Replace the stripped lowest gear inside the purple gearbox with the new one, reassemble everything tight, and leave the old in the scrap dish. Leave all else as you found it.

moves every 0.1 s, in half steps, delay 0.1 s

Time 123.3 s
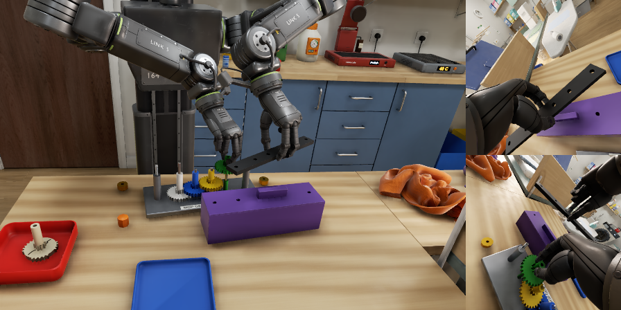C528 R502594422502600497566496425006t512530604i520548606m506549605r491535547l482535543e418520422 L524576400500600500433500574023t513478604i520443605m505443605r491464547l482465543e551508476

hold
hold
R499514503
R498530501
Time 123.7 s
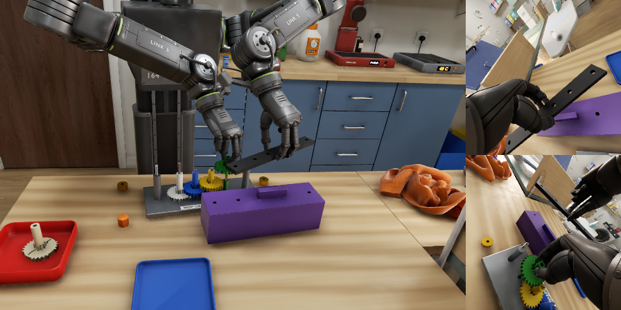C528 R502594422502600497566496425006t512530604i520548606m506549605r491535547l482535543e418520422 L524576400500600500433500574023t513478604i520443605m505443605r491464547l482465543e551508476

R498542501e510526494
R498540501t502510497i499493498m499495498r500501500e511524496
R499528503t501503499i500498499m500498499
R497516504t500499500i500501500m500501500r500499500
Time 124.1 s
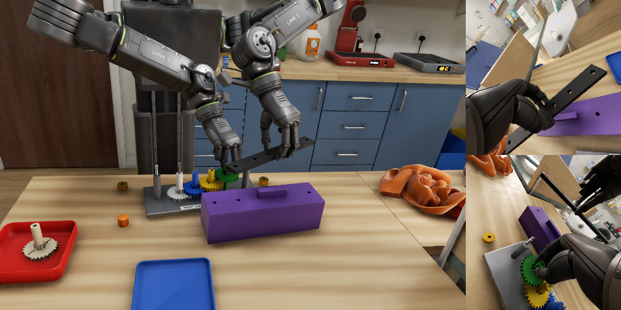C528 R502600422502600497566496425007t513529604i521548606m505549605r491536547l482535543e419523421 L524576400500600500433500574023t513478604i520443605m505443605r491464547l482465543e551508476

Rt500499500i499502500m500502500r500499500
Rt500499500i499502500m500502500
Rt500498500i500502500m500502500
Rt500495500i500507500m500506500r500500501l500500501
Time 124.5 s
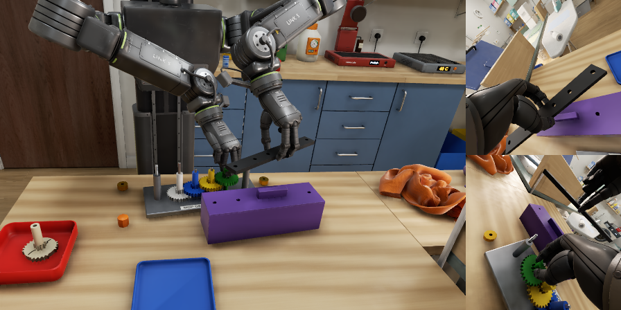C528 R502601423502600497566496425011t512527604i520551606m505552605r491535547l482535543e420525421 L524576400500600500433500574023t513478604i520443605m505443605r491464547l482465543e551508476

Rt500493500i500508499m500507500l501498502
Rt500495500m500505500r500499505l500498504
Rr500499504l500499503
R498496501t500498500m500501500
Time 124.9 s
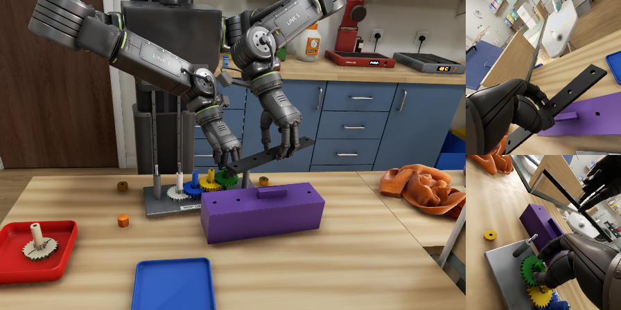C528 R502601423502600497566496425025t512521604i520558605m506558605r491534551l482533546e420525421 L524576400500600500433500574023t513478604i520443605m505443605r491464547l482465543e551508476

R498478501t500496500i500503500m500503500r500500502l501500501
R497458502500498500500l501500501
R471448502500486500500r500500502l500500501
R444452502500472500500r500500502l500500501e419460502
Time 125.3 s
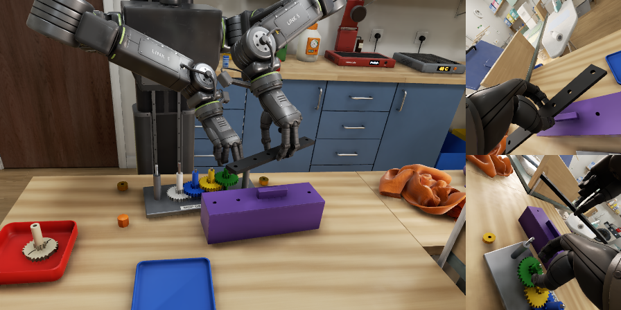C528 R502598423502600497567496426031t512518604i520561605m506561605r492534553l482533548e419523421 L524576400500600500433500574023t513478604i520443605m505443605r491464547l482465543e551508476

R418466500500460500500l500500501
R403480499501454502500l501500501
R399492500501452502500r500500501l500500501
R399500500501452502500l500500501 L497498502
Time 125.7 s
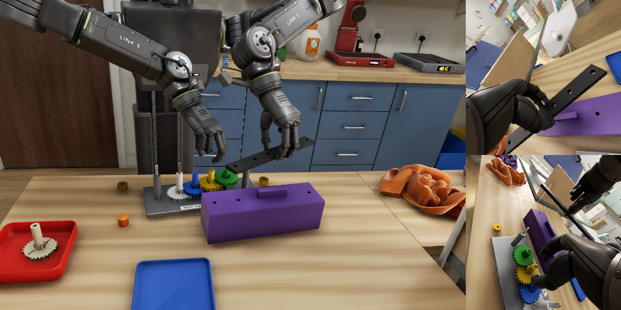C528 R489592422503600498581496442032t512517604i520561605m506561605r492534555l482533549e404518422 L524576400500600500433500574023t513478604i520443605m505443605r491464547l482465543e551508476

R400502501501452502500l500500501e383498525 L484504512500506500500
R400504501502450503500e383508529 L463510521500514500500
R400504501502450503500e383520534 L434520537500524500500
R400504501501450502500e384534538 L408528549500532500500
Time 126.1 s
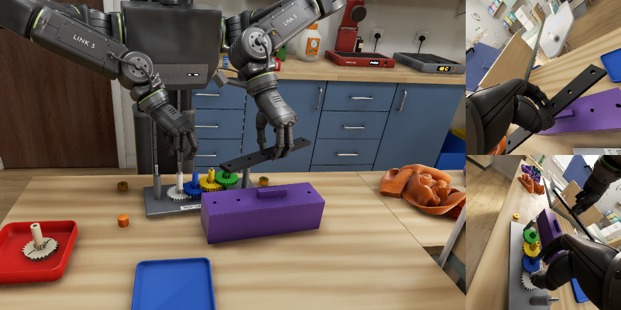C528 R473593422502600499594498466032t512517604i520561605m506561605r492534556l482533550e384517425 L521577401500600500436500577023t513478604i520443605m505443605r491464547l482465543e551508476

R399504500501452502500e388550542 L390534557500538500500
R400504501501450502500e393556546 L383536561502542499500
R400506501502450503500 L385536560502540499500
R402506502501450502500 L393534558500538500500
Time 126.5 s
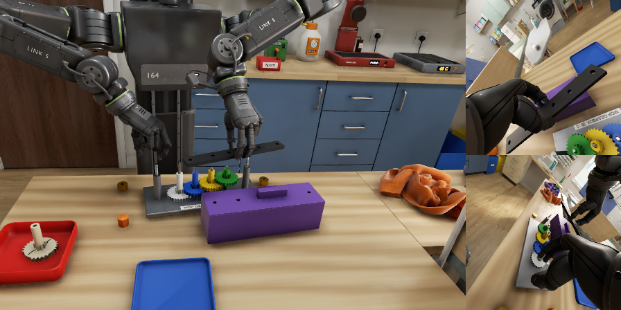C528 R456593422501600499600499493032t512517604i520561605m506561605r492534556l482533550e365524432 L504583410501600500454501589023t513478604i520443605m505443605r491464547l482465543e549508474

R402514502503450501500 L413526549500532500500
R405524503501450502500 L437520538500524500500
R419552502502458503500 L463512523501516502500
R439578502502468503500 L482504513
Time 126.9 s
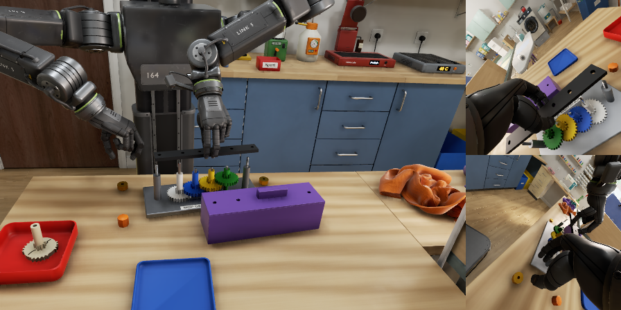C528 R440596422501600499598499520032t512517604i520561605m506561605r492534556l482533550e352533441 L490587418502600500470501595023t513478604i520443605m505443605r491464547l482465543e544509470

R464584502
R484572504
R495544503
R499522503
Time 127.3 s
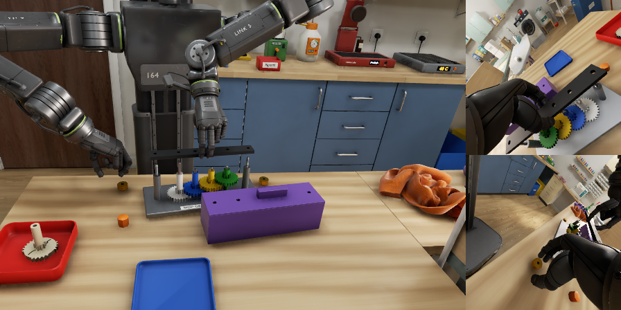C528 R434609422500600501595500531032t512517604i520561605m506561605r492534556l482533550e350539442 L488588418501600500472500596023t513478604i520443605m505443605r491464547l482465543e543509470

hold
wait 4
R502498503 L504500503
hold
hold
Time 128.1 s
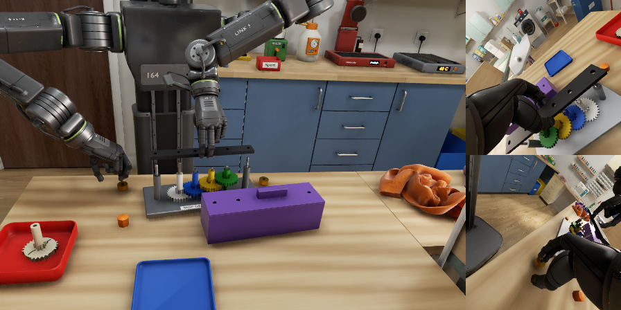C528 R434611422500600500595500531032t512517604i520561605m506561605r492534556l482533550e351539442 L488587418501600500472500596023t513478604i520443605m505443605r491464547l482465543e543509470

R504498503
hold
R502498503 L502498503
hold
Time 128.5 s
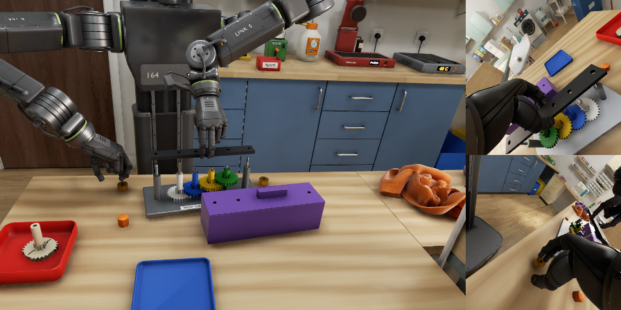C528 R434611422500600500595500531032t512517604i520561605m506561605r492534556l482533550e351539441 L488588418501600500472500596023t513478604i520443605m505443605r491464547l482465543e543509470

hold
L503506501502498499500
L503516501t501482495i498509498m500509497
L503522501502498499500e490508490
L501522502502498499500
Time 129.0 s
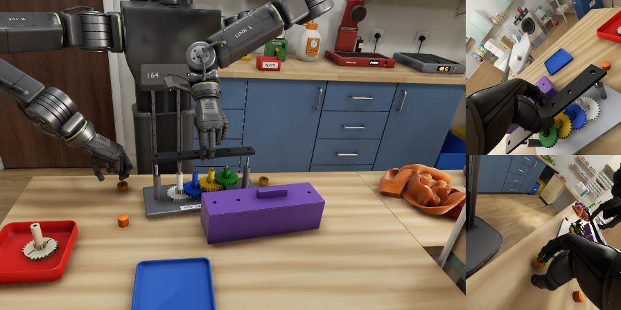C528 R434611422500600500595500531032t512517604i520561605m506561605r492534556l482533550e351539442 L489589418501600501471500596023t512478604i520443605m505443605r491464547l482465543e543510469

L502518503
L502514503
hold
L501504502
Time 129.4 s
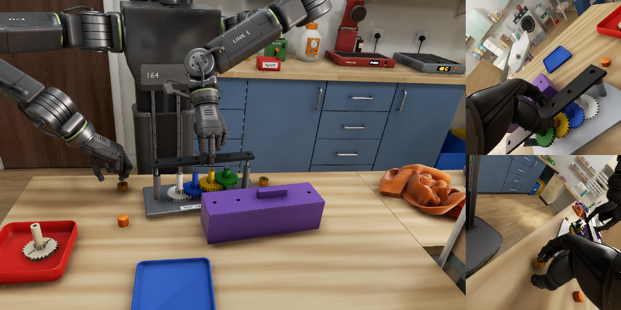C528 R434611422500600500595500531032t512517604i520561605m506561605r492534556l482533550e351539442 L489592418502600502471499596023t512478604i519443605m505443605r491464547l482465543e542511468

hold
hold
L502498503
hold
hold
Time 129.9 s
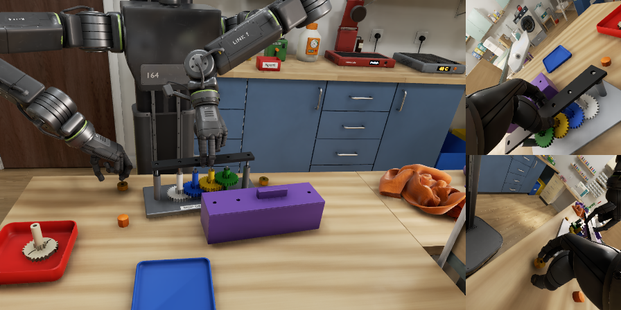C528 R434611422500600500595500531032t512517604i520561605m506561605r492534556l482533550e351539442 L489593418502600502471499596023t512478604i519443605m505443605r491464547l482465543e542511468

L502510503
L502520503
L501528502
L501528502t501487496i499507498m500507497
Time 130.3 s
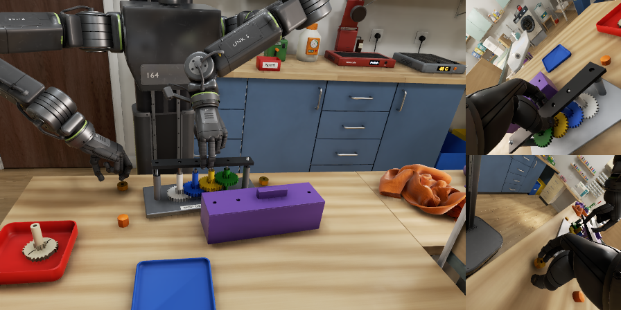C528 R434611422500600500595500531032t512517604i520561605m506561605r492534556l482533550e351539442 L489595418502600502471499596023t512478604i519443605m505443605r491464547l482465543e542512467

L504522503t500495499i500502499m500502499
L502512503t500501500i500499500m500499500
Lt500501500m500499500
Lt500501500i500498500m500498500
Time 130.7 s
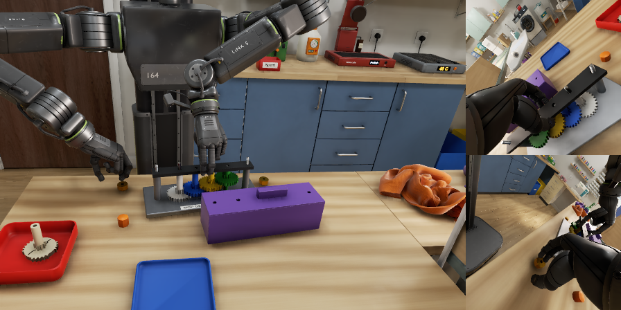C528 R434611422500600500595500531032t512517604i520561605m506561605r492534556l482533550e351539442 L489598418502600502471499596026t512480605i520442605m506442605r491464547l482465543e542515466

Lt500502500i500498500m500498500
Lt500506500i500494500m500495500r500501501l500501501
Lm500495500r500500503l500500502
Lr500501503l500501503
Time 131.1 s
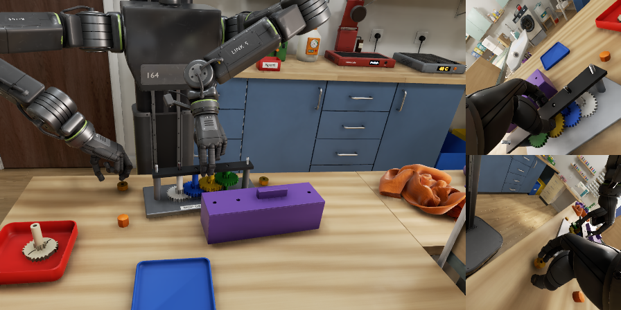C528 R434611422500600500595500531032t512517604i520561605m506561605r492534556l482533550e351539442 L489598418502600502471499596034t512484605i520437605m506438605r491465548l481465543e542515466

Lr501503504l501503504
Lr501502503l501502504
L506492499t501505500i500495500m500495500r500501503l500500503
L515476494t501510500i500490500m500490500r500500502l500500502
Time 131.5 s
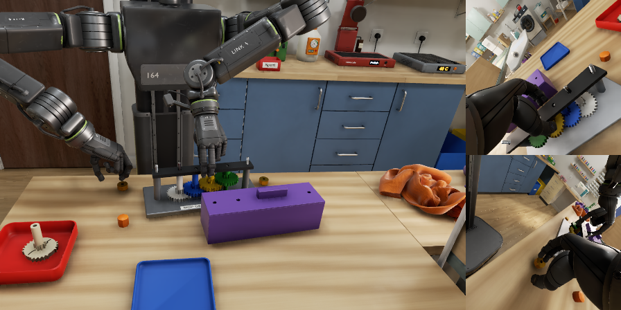C528 R434611422500600500595500531032t512517604i520561605m506561605r492534556l482533550e351539442 L489598418502600502471499596039t512487605i520435605m506435605r492467552l482467548e542515466

L538468478t500515500i500485500m500485500
L569468459498500501500t500517500i500484500m500483500r500500501l501500501e541486532
L597476443t500515499i500487499m500485500r500500501e550496536
L611482433i500492498e552504535
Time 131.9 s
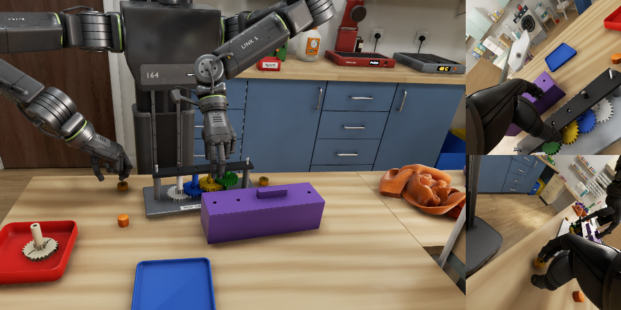C528 R434611422500600500595500531032t512517604i520561605m506561605r492534556l482533550e351539442 L495594414501600501471499596076t513505605i520416606m506417606r492467554l482467550e545513469

L615488431497502502500i500497499r500499501e547512531
L613490432e548528528
L598492442e542534522
L578492456e531532515
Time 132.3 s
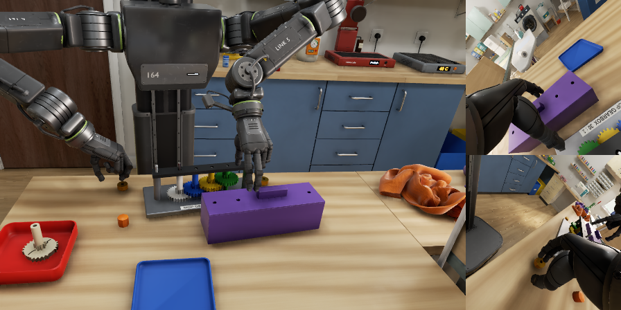C528 R434611422500600500595500531032t512517604i520561605m506561605r492534556l482533550e351539442 L513592402500600501472499596080t513510603i520411604m506411605r492466555l482467550e553515474

L551494472e518522508
L527496487
L511498496
L503498501
